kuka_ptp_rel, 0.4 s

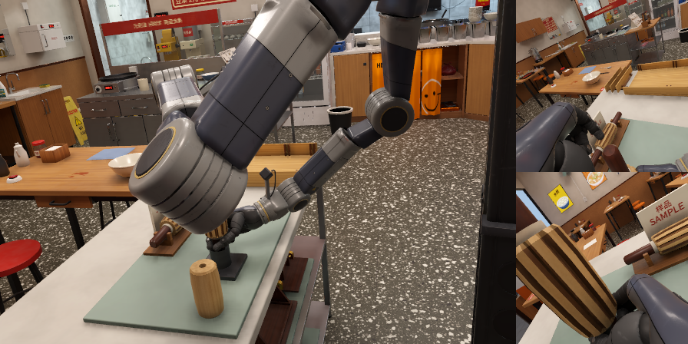R joints 17 14 -44 36 142 -37 -67, 482 21 82, 8 93 -34, 100 -9 0, 0, tips 17 36 123, 17 53 124, 6 45 62, -10 43 56, -22 42 51. L joints 51 50 -92 102 54 -43 17, 473 16 314, 0 -37 -93, -80 56 -22, 32, tips 15 -14 125, 15 -79 126, 6 -44 74, -10 -40 66, -21 -39 60. Torso joints 807. Base. Camera -44 722 581, 45 -82 -36, -89 -44 -12

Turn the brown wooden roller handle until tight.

R: PTP_REL {A1 -0.18, A2 0.11, A3 0.07, A4 -0.20, A5 0.19, A6 -0.05, A7 -0.09}
L: PTP_REL {A1 22.80, A2 -22.29, A3 -10.73, A4 4.40, A5 -18.45, A6 5.96, A7 13.46}
L: GRIP(20.4)
L: SET_thumb({thumb_x 0.7, thumb_y -5.9, thumb_z -1.0})
L: SET_index({index_x 1.5, index_y 9.3, index_z -2.1})
L: SET_middle({middle_x 0.0, middle_y 0.1, middle_z -1.0})
L: SET_little({little_x -0.3, little_y -0.1, little_z -1.1})
